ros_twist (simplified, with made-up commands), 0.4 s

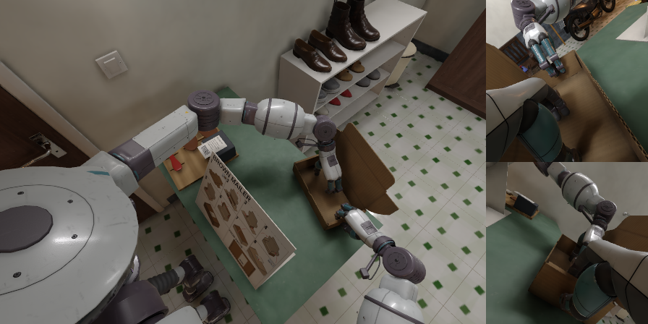R 705 -211 845, 12 35 -93, 30 88 36, 9, tips 22 45 151, 30 74 153, 6 76 152. L 787 -48 823, 1 0 -100, 23 97 0, 68, tips 21 -13 153, 30 -102 155, 6 -102 154. Base. Camera 308 -216 1735, 26 44 -86, 79 -61 -7

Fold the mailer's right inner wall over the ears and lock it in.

right_twist: {linear: {x: -0.001, y: -0.002, z: 0.003}, angular: {x: 0.32, y: -0.12, z: 0.01}}
right_gripper: {position: 0.000}
right_thumb: {thumb_x: 0.000, thumb_y: 0.000, thumb_z: 0.000}
right_index: {index_x: 0.000, index_y: 0.000, index_z: 0.000}
right_middle: {middle_x: 0.000, middle_y: 0.000, middle_z: 0.000}
left_twist: {linear: {x: 0.000, y: 0.000, z: 0.000}, angular: {x: 0.00, y: 0.00, z: 0.00}}
left_gripper: {position: 0.064}
left_thumb: {thumb_x: 0.000, thumb_y: 0.000, thumb_z: 0.000}
left_index: {index_x: 0.000, index_y: 0.000, index_z: 0.000}
left_middle: {middle_x: 0.000, middle_y: 0.000, middle_z: 0.000}
cmd_vel: {linear: {x: 0.000, y: 0.000}, angular: {z: 0.000}}
